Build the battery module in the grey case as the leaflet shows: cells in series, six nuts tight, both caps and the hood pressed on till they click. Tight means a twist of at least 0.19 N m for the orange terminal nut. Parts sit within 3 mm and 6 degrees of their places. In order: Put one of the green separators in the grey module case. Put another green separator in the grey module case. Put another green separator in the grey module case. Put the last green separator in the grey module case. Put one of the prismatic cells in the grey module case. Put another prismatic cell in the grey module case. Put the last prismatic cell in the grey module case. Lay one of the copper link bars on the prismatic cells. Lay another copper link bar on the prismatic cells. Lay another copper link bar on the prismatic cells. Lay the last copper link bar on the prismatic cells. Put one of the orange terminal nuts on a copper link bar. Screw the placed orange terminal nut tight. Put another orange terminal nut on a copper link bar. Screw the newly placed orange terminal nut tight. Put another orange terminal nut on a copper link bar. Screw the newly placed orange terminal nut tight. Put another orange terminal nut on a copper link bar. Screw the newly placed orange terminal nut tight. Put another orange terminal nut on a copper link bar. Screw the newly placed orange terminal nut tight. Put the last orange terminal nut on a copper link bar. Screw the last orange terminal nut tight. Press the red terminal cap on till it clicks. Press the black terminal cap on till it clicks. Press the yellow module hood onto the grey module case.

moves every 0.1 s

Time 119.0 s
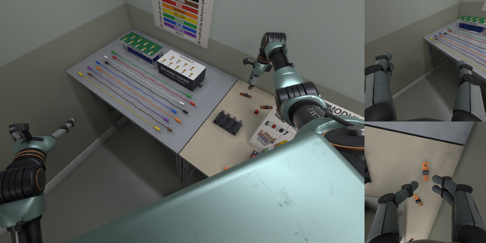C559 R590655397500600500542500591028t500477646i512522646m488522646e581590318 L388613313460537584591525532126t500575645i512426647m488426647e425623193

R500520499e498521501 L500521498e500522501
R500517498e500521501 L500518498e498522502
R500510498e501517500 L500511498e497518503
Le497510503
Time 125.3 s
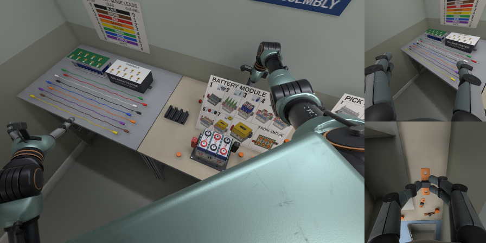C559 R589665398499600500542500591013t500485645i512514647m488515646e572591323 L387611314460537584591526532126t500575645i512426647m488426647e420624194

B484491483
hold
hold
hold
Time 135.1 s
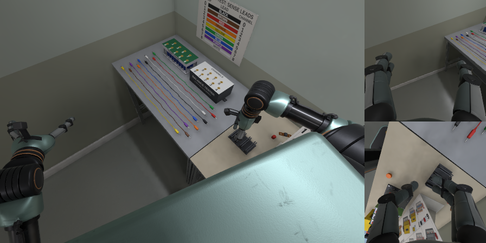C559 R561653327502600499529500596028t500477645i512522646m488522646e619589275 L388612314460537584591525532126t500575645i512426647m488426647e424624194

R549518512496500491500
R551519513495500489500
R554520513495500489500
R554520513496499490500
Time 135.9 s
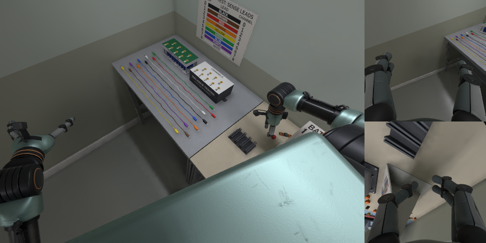C559 R607671338523597489529504596028t500477645i512522646m488522646e622582278 L388612314460537584591525532126t500575645i512426647m488426647e424624194

R555520512501499500500
R554520512502499504500
R552519512504500510500
R549516511507500514500
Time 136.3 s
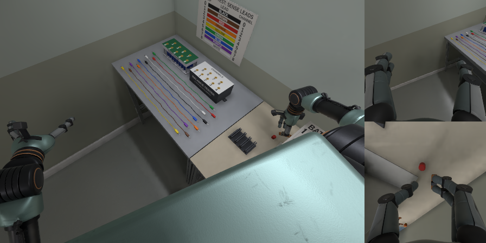C559 R629680343513599492528504596028t500477645i512522646m488522646e622582279 L388612314460537584591525532126t500575645i512426647m488426647e424624194

R539512507508500516500
R528507504508500516500
R517504502506500513500
R510502501505500509500
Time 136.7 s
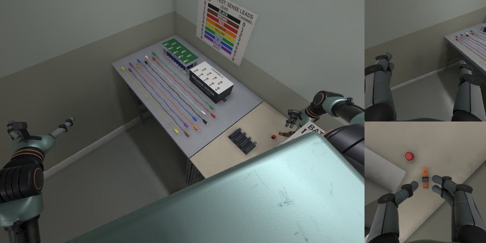C559 R639683346492600501528501596028t500477645i512522646m488522646e620583280 L388612314460537584591525532126t500575645i512426647m488426647e424624194

R504501500503499505500
hold
R500499499500500500500
hold
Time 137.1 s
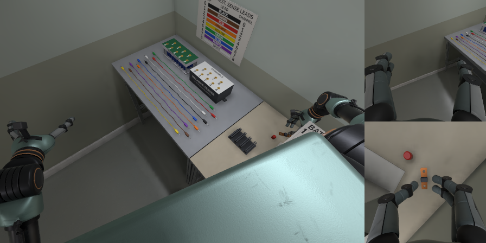C559 R640683346489599503528500596028t500477645i512522646m488522646e620585281 L388612314460537584591525532126t500575645i512426647m488426647e424624194

hold
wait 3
R498498498
hold
hold
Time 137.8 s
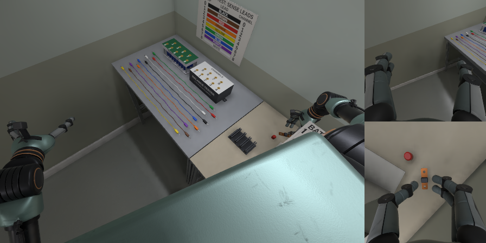C559 R639683346490599503528500596028t500477645i512522646m488522646e620584281 L388612314460537584591525532126t500575645i512426647m488426647e424624194

hold
R501503498
R502509496500501500500
R501515495500502500500
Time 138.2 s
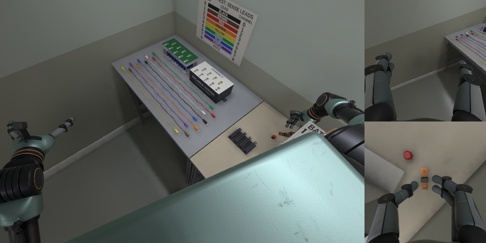C559 R640685346489599503528500596028t500477645i512522646m488522646e619586281 L388612314460537584591525532126t500575645i512426647m488426647e424624194

R501517496
R500517497
R500515498
R500511499
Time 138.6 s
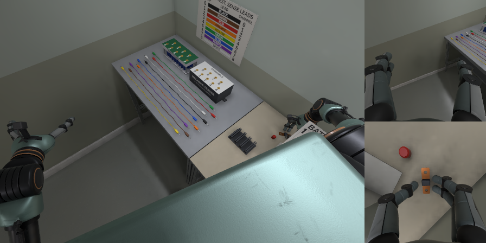C559 R640693345489599503529500596028t500477645i512522646m488522646e613593284 L388612314460537584591525532126t500575645i512426647m488426647e424624194

R499507499t500504500i500496500m500496500
Rt500505500i500495500m500495500
hold
Rt500505500i500495500m500496500
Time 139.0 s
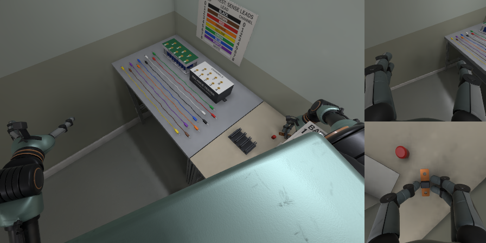C559 R641695345490599503529500596020t500481645i512518646m488518646e612594285 L388612314460537584591525532126t500575645i512426647m488426647e424624194

Rt500505500i500495500m500496500
Ri500495500m500496500
Rt500499500i500495500m500501500
Ri500495500
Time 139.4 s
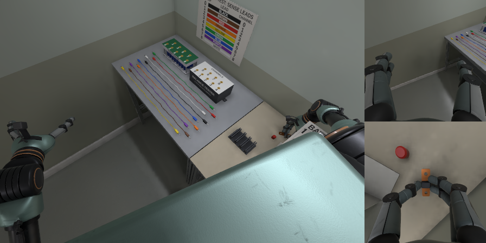C559 R641694345490599503529500596014t500484646i512513647m488517646e612594285 L388612314460537584591525532126t500575645i512426647m488426647e424624194

Ri500495500
Ri500497500
Rt500504499i500498499m500499500
Rt500508497i500496497m500496499
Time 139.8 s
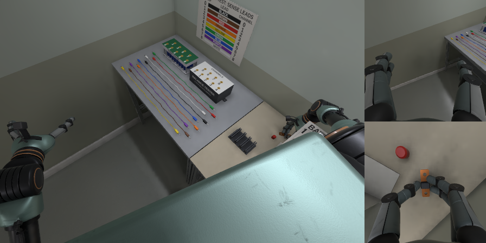C559 R640695345490599503529500596015t500483646i512510647m488518646e612594285 L388612314460537584591525532126t500575645i512426647m488426647e424624194

Rt500509497i500495497m500495499
Rt500507498i500494497
Ri500493497m500494499
Rt500505498
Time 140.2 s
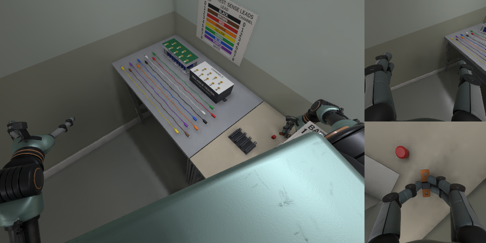C559 R640695345490599503529500596012t500485645i512511647m488517646e612594285 L388612314460537584591525532126t500575645i512426647m488426647e424624194

hold
hold
hold
hold
Rt500503499i500496499m500497499
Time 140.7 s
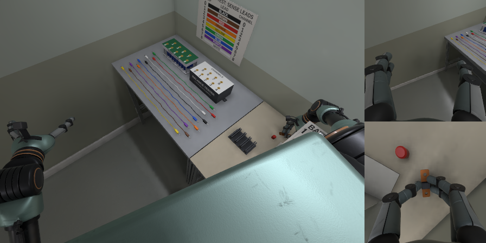C559 R641695345490599503529500596012t500485645i512511647m488517646e612594285 L388612314460537584591525532126t500575645i512426647m488426647e424624194

Rt500501500i500501500m500499500
Rt500498500i500502500m500502500
Rt500497500i500503500m500503500
Rt500496500i500504500m500505500
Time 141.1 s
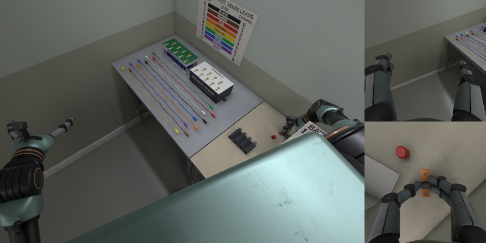C559 R640695345490599503529500596016t500483645i512513647m488518645e612594285 L388612314460537584591525532126t500575645i512426647m488426647e424624194

Ri500504500
Rm500505501
hold
Rm500504501
R500499499m500505502
R500499499500500499500
R501499499500500498500
